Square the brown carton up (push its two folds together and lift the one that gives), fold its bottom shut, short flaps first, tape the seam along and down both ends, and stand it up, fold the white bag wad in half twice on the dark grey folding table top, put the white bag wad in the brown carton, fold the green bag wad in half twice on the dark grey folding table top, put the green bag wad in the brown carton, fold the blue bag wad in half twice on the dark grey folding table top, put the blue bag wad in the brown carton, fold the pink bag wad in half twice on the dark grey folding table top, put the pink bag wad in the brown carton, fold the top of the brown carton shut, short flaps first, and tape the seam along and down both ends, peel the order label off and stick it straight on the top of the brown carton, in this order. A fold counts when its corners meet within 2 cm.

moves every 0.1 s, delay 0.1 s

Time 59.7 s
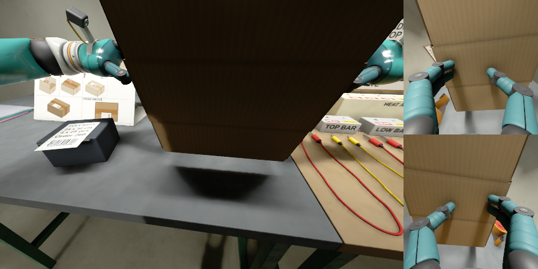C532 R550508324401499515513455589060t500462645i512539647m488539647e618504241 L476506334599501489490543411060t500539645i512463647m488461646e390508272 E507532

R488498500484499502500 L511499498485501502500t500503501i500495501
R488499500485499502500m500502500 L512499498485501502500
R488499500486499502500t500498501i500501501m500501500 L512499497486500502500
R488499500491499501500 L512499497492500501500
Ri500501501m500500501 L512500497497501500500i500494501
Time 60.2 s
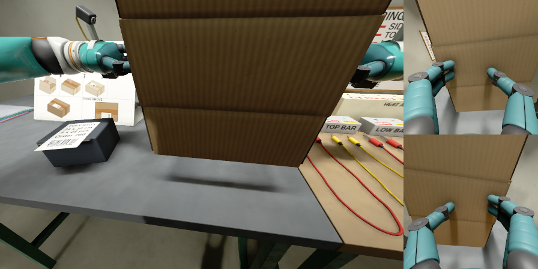C532 R549508324401499514514481597061t500461645i512538646m488540647e618502242 L476506335599501489489518402059t500539645i512463646m488462647e389506273 E507532

hold
Rt500498501m500499500 L512499497
R488498500m500499500
Rt500498501 Li500494502 B500499501
Lt500504502 B500498502
Rt500499501m500499500 B500497504
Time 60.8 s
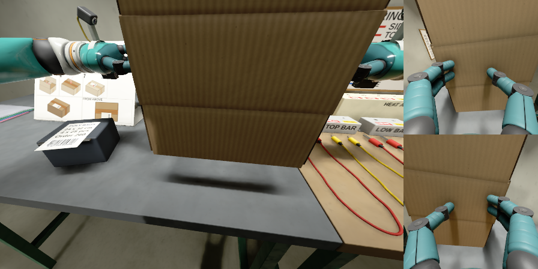C532 R549508324401500514514482597061t500460645i512537646m488539647e618501242 L476506335599501488488516402059t500539645i512462646m488462647e390506273 E507532

Rt500499502 B500496505
Li500494501 B499495506
Ri500504502m500499501 B499494508
Rt500500501i500504501 Lt500505501 B500493509
Ri500505501 Li500494501 B500492510
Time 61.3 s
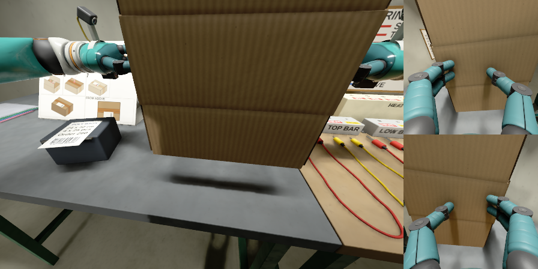C532 R550508324401500514513482598060t500459646i512536646m488538647e618501242 L476506335599501488488516402059t500538646i512462647m488462647e390505273 E507532

Rm500499500 B500491510
Rt500501500 B500490511
Ri500506501 B499490512
Rt500501500 Lt500506501i500493501 B499490513
Ri500506501 B499489513
